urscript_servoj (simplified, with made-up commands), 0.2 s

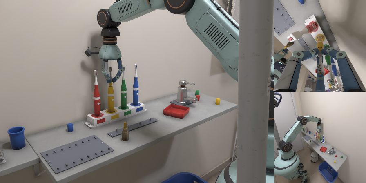R joints -9 35 65 -1 72 69, 591 93 189, 0 1 -100, 51 -86 0, 9, tips 0 -13 145, 10 6 145, -12 6 145. Torso joints 277. Base. Camera -253 635 466, 73 -60 -31, -63 -78 1
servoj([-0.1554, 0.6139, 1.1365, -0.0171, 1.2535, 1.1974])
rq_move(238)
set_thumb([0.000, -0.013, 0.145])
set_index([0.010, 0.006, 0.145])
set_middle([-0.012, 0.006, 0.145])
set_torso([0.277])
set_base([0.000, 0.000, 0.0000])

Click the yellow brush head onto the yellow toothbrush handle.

servoj([-0.1550, 0.6240, 1.1501, -0.0173, 1.2313, 1.1974])
rq_move(255)
set_thumb([0.000, -0.006, 0.142])
set_index([0.001, 0.001, 0.140])
set_middle([-0.002, 0.001, 0.140])
